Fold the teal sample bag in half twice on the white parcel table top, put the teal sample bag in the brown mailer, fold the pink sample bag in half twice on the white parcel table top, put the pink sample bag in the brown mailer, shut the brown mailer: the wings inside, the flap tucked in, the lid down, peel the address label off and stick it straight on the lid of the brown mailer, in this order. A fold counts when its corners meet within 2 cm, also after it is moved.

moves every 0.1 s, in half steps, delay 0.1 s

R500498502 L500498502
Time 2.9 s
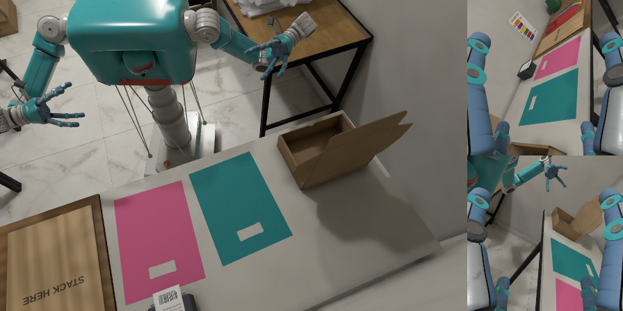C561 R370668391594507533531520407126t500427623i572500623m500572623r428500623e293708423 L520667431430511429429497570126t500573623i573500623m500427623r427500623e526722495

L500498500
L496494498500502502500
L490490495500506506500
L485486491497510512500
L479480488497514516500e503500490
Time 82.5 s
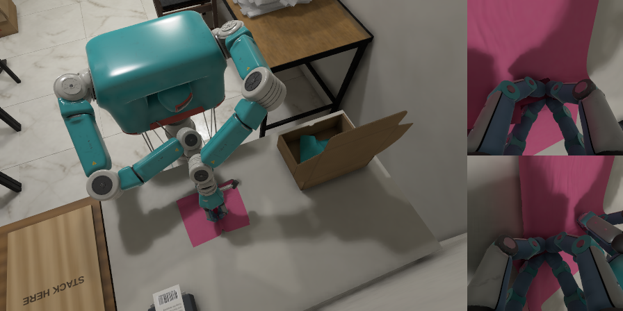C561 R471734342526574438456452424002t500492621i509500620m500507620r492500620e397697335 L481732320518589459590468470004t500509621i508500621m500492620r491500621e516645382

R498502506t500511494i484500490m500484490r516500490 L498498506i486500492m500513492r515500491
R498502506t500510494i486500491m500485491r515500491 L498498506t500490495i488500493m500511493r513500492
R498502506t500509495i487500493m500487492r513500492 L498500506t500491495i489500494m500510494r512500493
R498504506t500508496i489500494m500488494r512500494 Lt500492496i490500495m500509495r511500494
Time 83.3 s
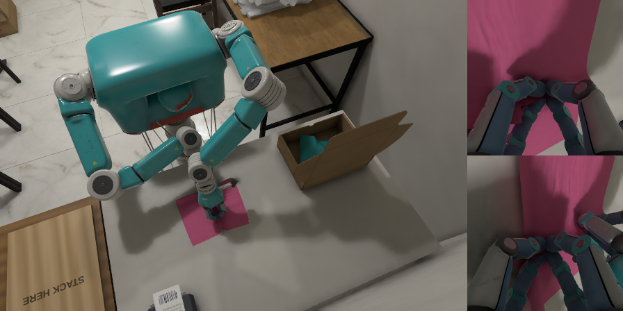C561 R471734343527574438456452424003t500492622i509500621m500508621r492500621e397697336 L480732321518589458590467470004t500509622i508500621m500491621r490500622e516645382

Rt500504498i494500497m500493497r506500497 Li494500497m500505497r507500496
Rm500494497 Lt500495498m500505498
Rt500503499i495500498r505500498 L500500502i495500498m500504498r506500497
R498496502m500495497 L500492502
R498486502i496500498m500495498 L500482502t500496498
R500468502m500496498r505500498 L500464502i496500498m500503499r505500498
R500450502t500503499i497500499m500497499r504500499 L500450502t500497498m500502499r504500498
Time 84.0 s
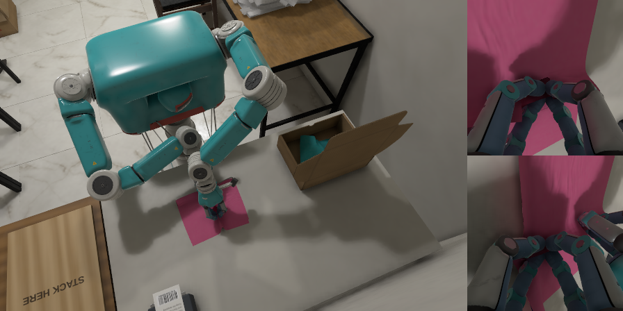C561 R470733343526574438456452424004t500491622i510500622m500508622r491500622e397697335 L480731321518589459590468470005t500509622i509500621m500491621r490500622e517644382

R500438502t500502499i498500499m500498499r503500499e509468491 L500438500t500497499i497500499
R500432502i499500499r502500499e511462491 L500432500500498500500i498500499m500501500r503500499
R500426502t500501500i499500500m500499500r501500500e511454489 L500426500t500498499
R498420502i499500500e513432485 L500422500i498500500r502500499
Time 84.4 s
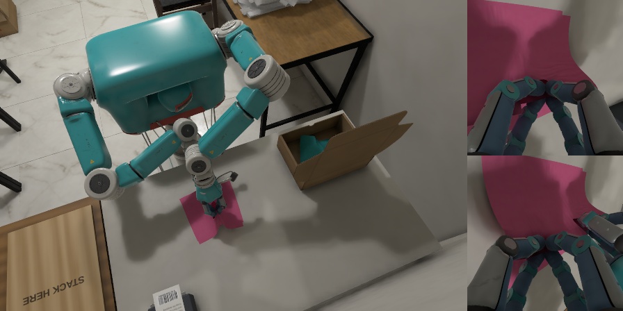C561 R471721343527574438456453424005t500490623i510500622m500509622r491500622e399691334 L480719321518589459590468471005t500509623i509500622m500491621r490500622e518636385

R498418502i500500501m500499500e510412481 L500418500t500498499i499500500m500501500
R500422502r501500500e509410487 L500422500t500499499m500499500r501500499
R500438502e505422492 L500438502t500499500i501500500
R500456502e498440494 L498456502m500499500r500500501
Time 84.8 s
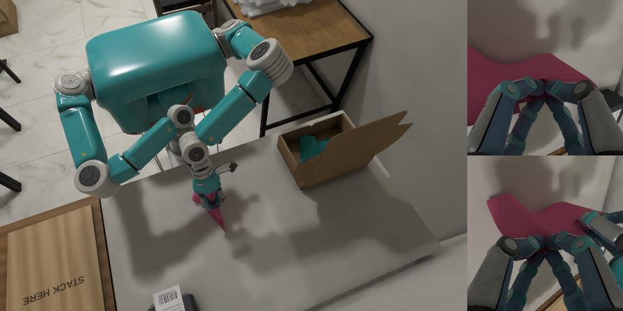C561 R471704343527574438456452424005t500490623i511500623m500509622r490500623e401673330 L480702321518589459590468471006t500510623i509500622m500490622r490500622e520628389

R500476502e496468496 L498476500r501500500
hold
L500498502r500500499
hold
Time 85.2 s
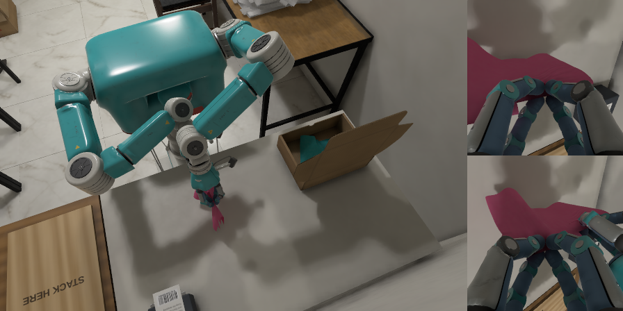C561 R471698343527574438456453424005t500490623i511500623m500509623r490500623e402665330 L480696321518589459590468471007t500509623i510500622m500489622r490500623e520625390

Lm500499501
Rm500499500
Lr500500501
hold
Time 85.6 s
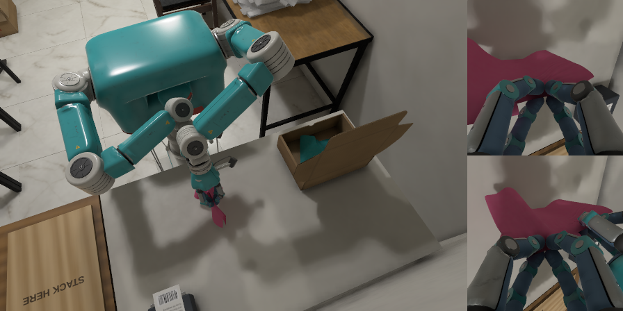C561 R471698343526574438456452424005t500490623i511500623m500509623r490500623e402665330 L480696322518589459590468471007t500509623i510500622m500489623r489500622e520625390

hold
hold
hold
hold
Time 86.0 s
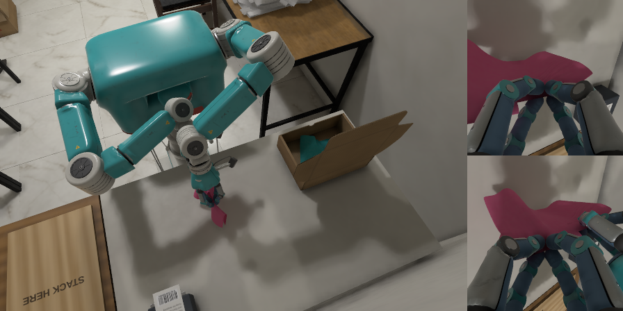C561 R471698343526574438456452424005t500490623i511500623m500509623r490500623e402665330 L480696322518589459590468471007t500509623i510500622m500488623r489500623e520625390

hold
hold
R498496502e500490500
R498494502t500497500i504500500m500504500r496500500e496482498
Rt500486501i513500501m500515501r486500501e498478500
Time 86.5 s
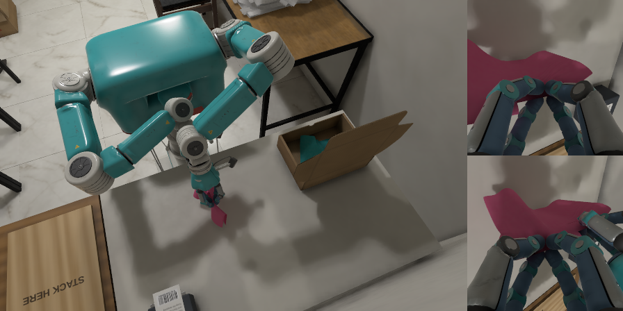C561 R471698343526574438456452424006t500490623i511500623m500509623r490500623e401663330 L480696322518589459590468471007t500509623i510500622m500488623r489500623e520625390

R500494502t500478500i521500500m500523500r478500500
R500494502t500480499i519500500m500521500r480500500
R498494504
R498494504
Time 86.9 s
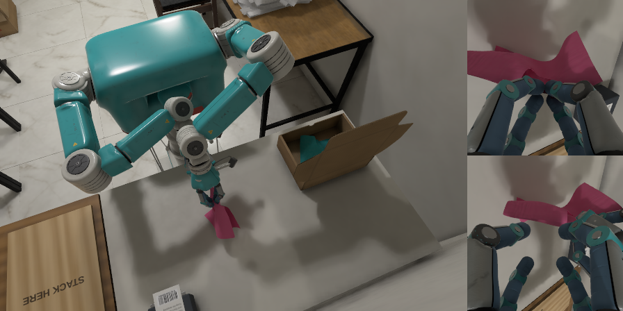C561 R471697343526574438456452424050t500468623i531500623m500531623r469500623e401661330 L480696322518589459590468471007t500509623i510500622m500488623r489500623e520625390

R495492508t500499500e500490500 L500494500
R488480519e502472502 L500490498
R480468528500498500500e500450504 L502484496
R466464529502494502500e482446499 L500478494496492502500
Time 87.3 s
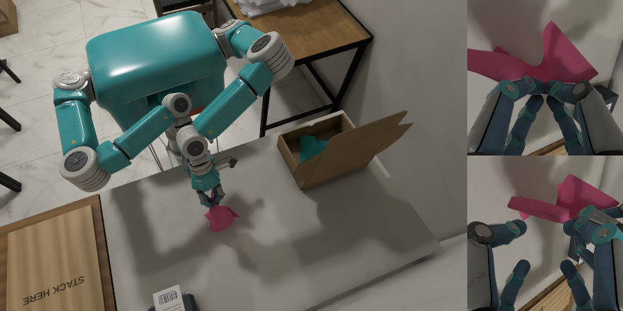C561 R469695346527574438456452424054t500466623i533500623m500534623r467500623e402658330 L480695321518589459590468470007t500509623i510500622m500488623r489500623e520625390

R452468518504488504500e459460489 L499478490492484503500
R439480489504478504500 L497484484487472507500
R431496460506468506500 L497492482485460513500
R426504446507464509500 L496494480481454513500e472496494
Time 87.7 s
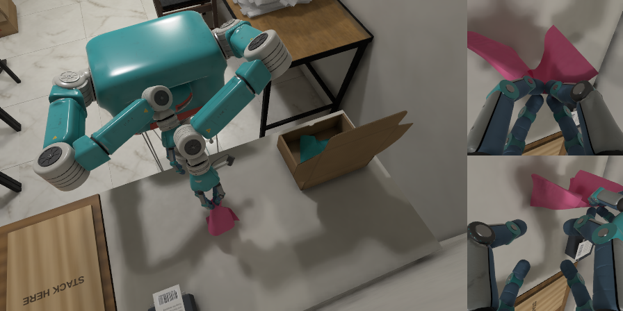C561 R458690346532576444468453418054t500466623i533500623m500534623r467500623e392650328 L480692318521587456595471488007t500509623i510500622m500488623r489500623e518624390

R426506444505464510500 L496494480481452513500e467496491
R428506446505464510500 L495492482481454513500e469500491
R428506444507462509500 L497494482481454513500e473504492
R426504444507462509500 L495496482481454513500e469508489
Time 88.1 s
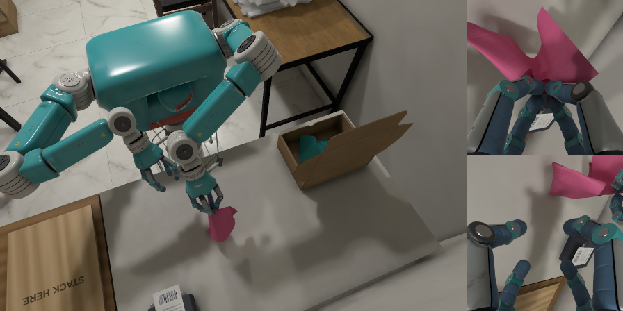C561 R442692334540582459495457410054t500467623i533500623m500534623r467500623e360653324 L480691313529583453595482526007t500509623i510500622m500488623r489500623e512624389

R426504444505464508500 L496494480481452515500e467508489
R428504444505464510500 L495494482481452515500
R432504444505464510500 L497494482481456513500
R445504456504470506500 L497496486485464509500
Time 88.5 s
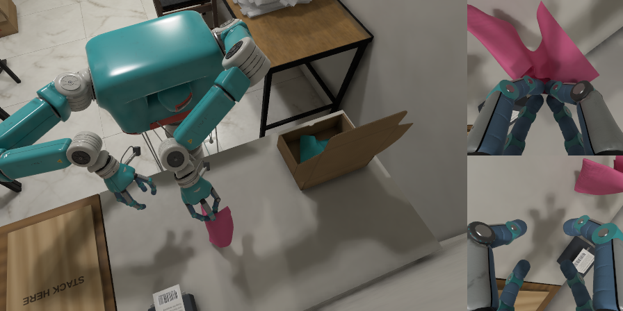C561 R426694322544586475523462410054t500467623i533500623m500534623r467500623e333654333 L479690309537580453580497559007t500509623i510500622m500488623r489500623e505626386

R460502471502480504500 L499496490489474507500
R479498486500490504500 L498496496494488504500
R494498498500496502500
hold
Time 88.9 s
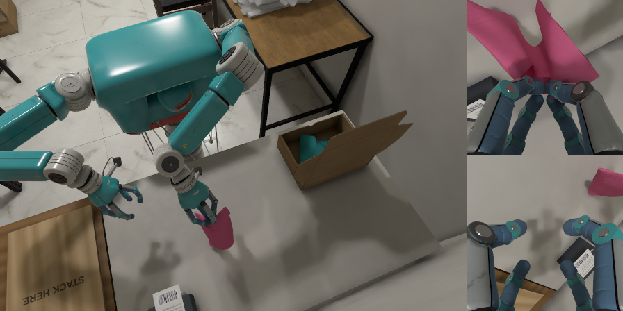C561 R419695317544588482536465414054t500467623i533500623m500534623r467500623e324654338 L479690307541579454570505571007t500509623i510500622m500488623r489500623e500628385

L500498502500500500500
hold
hold
hold
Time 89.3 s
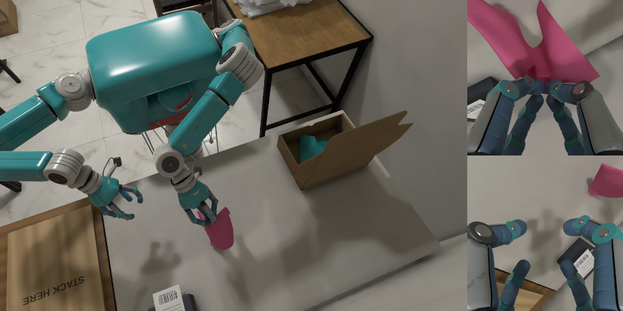C561 R419695317544588482536465414054t500467623i533500623m500534623r467500623e324654338 L479690307541579454570505571007t500509623i510500622m500488623r489500623e500628385

hold
hold
hold
hold
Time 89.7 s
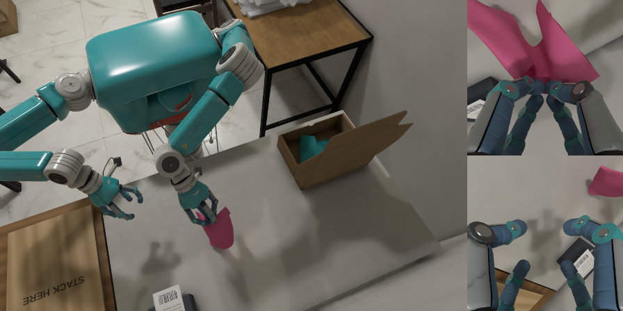C561 R419695317544588482536465414054t500467623i533500623m500534623r467500623e324654338 L479690307541579454570505571007t500509623i510500622m500488623r489500623e500628385

hold
R492502495500496500500 L509504509498500500500
R483506487502492502500 L521512518496500500500
R474510480502488504500 L534522529494500502500
R466514475502484504500 L541530537494500502500
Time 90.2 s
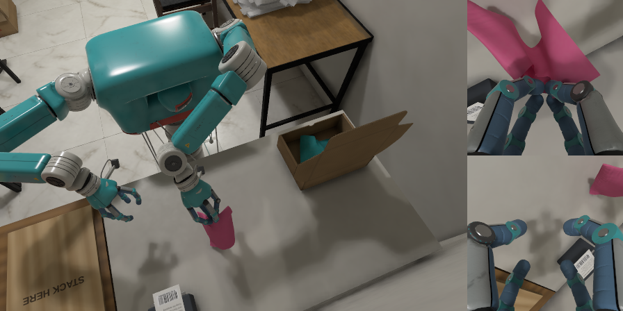C561 R417696315544588484539465415054t500467623i533500623m500534623r467500623e323655339 L481692308542578453570506571007t500509623i510500622m500488623r489500623e503627386

R466514475504482504500 L543534542494500502500e539484515
R470514478504484504500 L539536541494500502500
R475510482502488502500 L533536543
R481506486500492502500 L526538546
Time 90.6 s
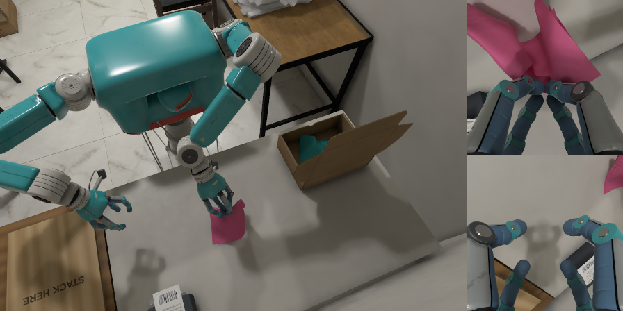C561 R409700309543590493551469420054t500467623i533500623m500534623r467500623e320656341 L491701317541576449570511571007t500509623i510500622m500488623r489500623e514624389

R489502493500494502500 L520538550
R494500498 L514540553
L510542553502500500500
L508542553e504506498
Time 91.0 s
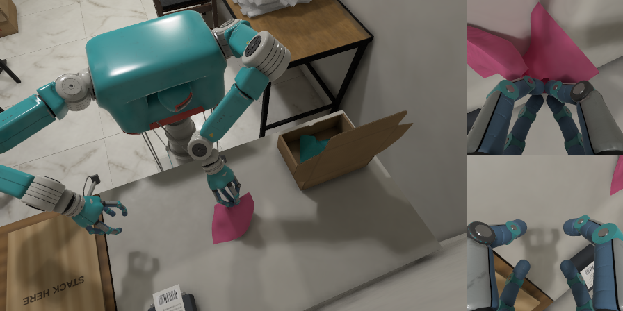C561 R407701308542591495555470422054t500467623i533500623m500534623r467500623e319657341 L495710328541576449570510571007t500509623i510500622m500488623r489500623e518625390

L508542555502500500500
L506542555504500500500
L508542553
L508542551502500498500
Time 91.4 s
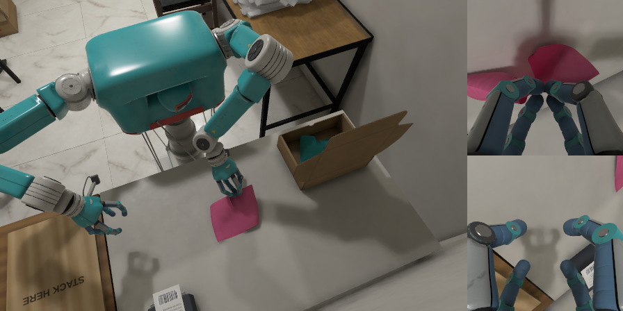C561 R407701308542591494554470422054t500467623i533500623m500534623r467500623e319657341 L497719338540577450570509571007t500509623i510500622m500488623r489500623e519627389

L505532543502500498500
L503522532
L503510516
hold
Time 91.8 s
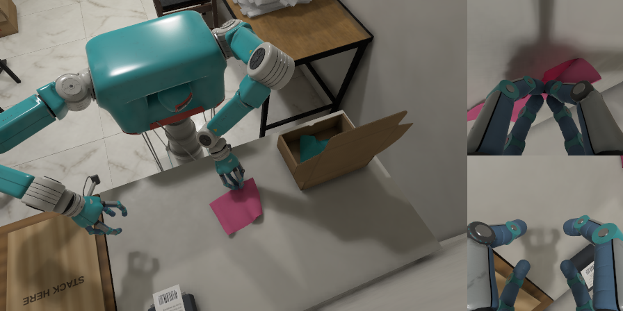C561 R407701308542591494554470422054t500467623i533500623m500534623r467500623e319657341 L498727348541577451570508571007t500509623i510500622m500488623r489500623e520631388

hold
L498496502
hold
hold
hold
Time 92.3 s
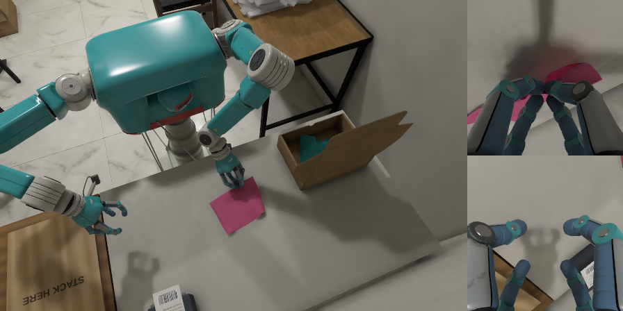C561 R407701308542591494554470422054t500467623i533500623m500534623r467500623e319657341 L498727348541577451570508571007t500509623i510500622m500488623r489500623e520631388

L497500510
L497502518
L496502522
L496502522e494500498
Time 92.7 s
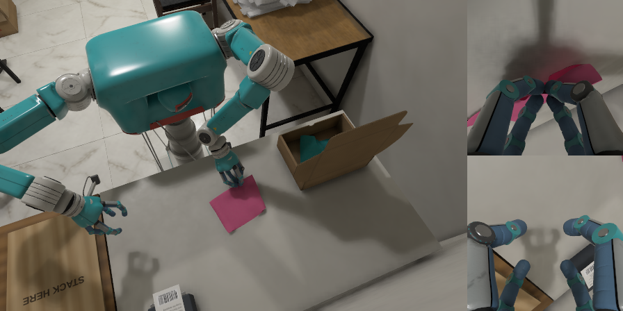C561 R407701308542591494554470422054t500467623i533500623m500534623r467500623e319657341 L498728350541577451570508571007t500509623i510500622m500488623r489500623e520632387

L497502514e494500498
L498498506e496498500
hold
hold
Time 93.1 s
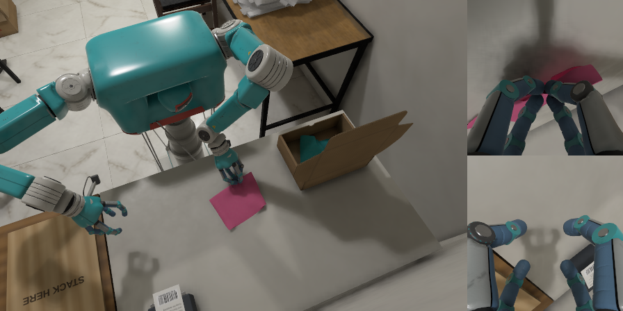C561 R407701308542591494554470422054t500467623i533500623m500534623r467500623e319657341 L497729352541577451570508571007t500509623i510500622m500488623r489500623e519631387

hold
L500494502t500505500i505500501m500496500r496500500
L500492502t500513501i512500501m500489501r488500500
L500492504t500518500i517500501m500484500r484500500
L500492504t500515500i514500500r486500500
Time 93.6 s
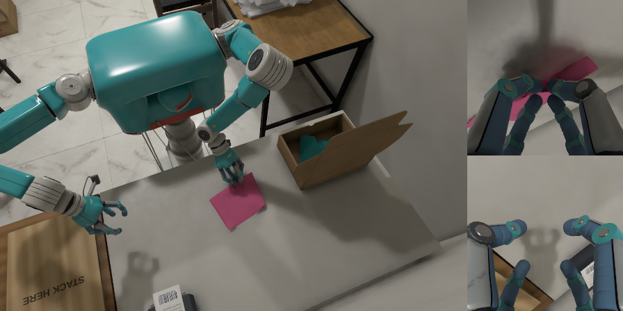C561 R407701308542591494554470422054t500467623i533500623m500534623r467500623e319657341 L497728352541577451570508571016t500514623i514500623m500485623r485500623e519631387

L500492504i509500500m500491500
L500490506t500503500
L500490506
L502490504502500500500
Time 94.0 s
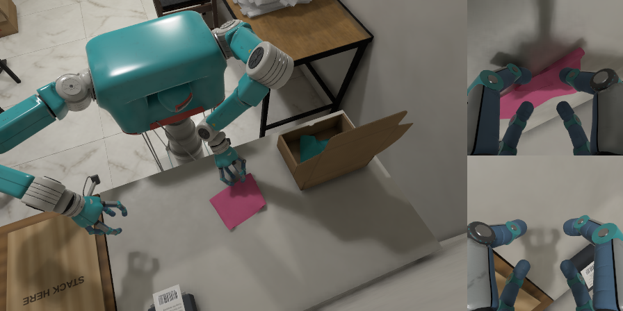C561 R407701308542591494554470422054t500467623i533500623m500534623r467500623e319657341 L497727353541577451570508571043t500529623i528500623m500472623r472500623e519630388

L502488504504500500500
L500478502512500499500
L500466502520500498500
R498498502 L500452498530498496500
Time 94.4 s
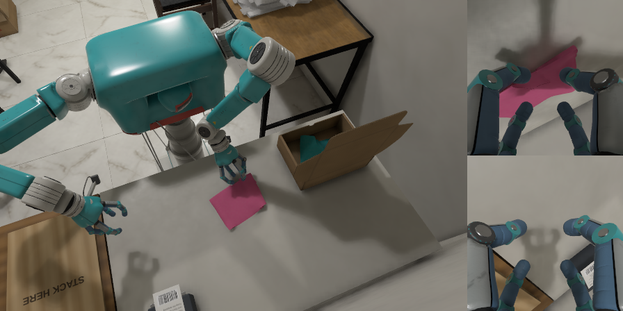C561 R407701308542591494554470422054t500467623i533500623m500534623r467500623e319657341 L497723354542580457570502571044t500529623i529500623m500471623r471500623e520625391

L500446496539498495500
L500452496534500497500
L498466498524502498500
L498482500512500499500
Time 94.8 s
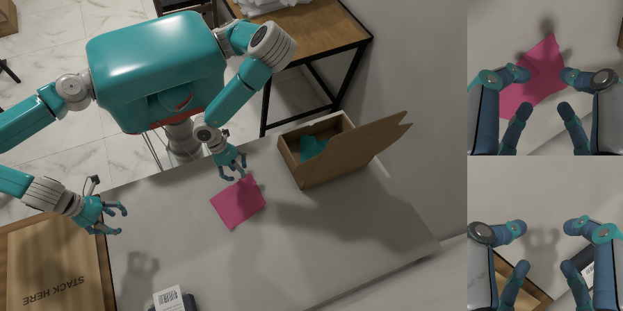C561 R407701308542590494554470422054t500467623i533500623m500534623r467500623e319657342 L497714354543587476569485570044t500529623i529500623m500471623r471500623e521620394

hold
L500498502500500500500
hold
L500498502500502498500i499500500m500501500
L500498500500512496500t500496498i494500498m500506498r506500498
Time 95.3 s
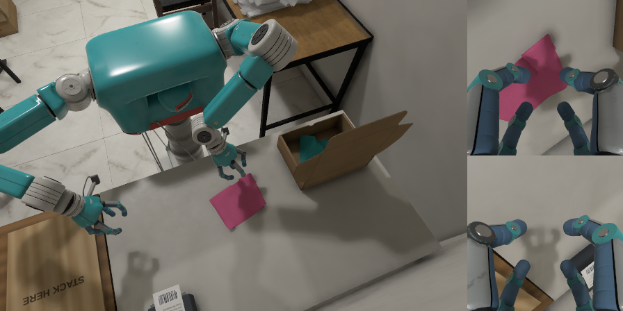C561 R407701308542591494554470422054t500467623i533500623m500534623r467500623e319657342 L497712354543588480570481569044t500529623i529500623m500471623r471500623e521620394

L498500500500526494500t500498500i498500500m500502500r502500500
L498500502503542488500t500496499i494500498m500506498r506500498
L496502502503554484500t500492498i489500497m500511497r511500497e492490503
L494506502503560484500t500501501i502500501m500498501r498500501
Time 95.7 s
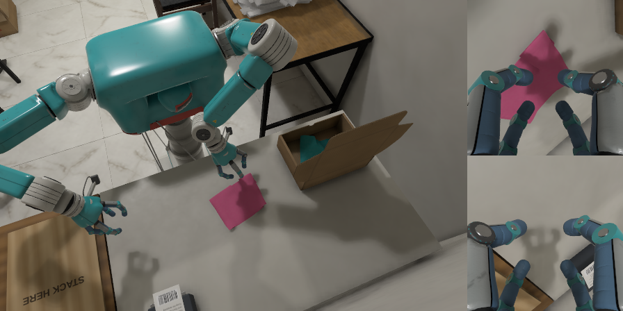C561 R407701308542591494554470422054t500467623i533500623m500534623r467500623e319657342 L497713353544586473580476555038t500526623i525500622m500475622r475500622e520619394

L494510502505562484500m500495502r495500502
L498520502505562484500
L498526502503558486500e502508494
L496524502503546488500
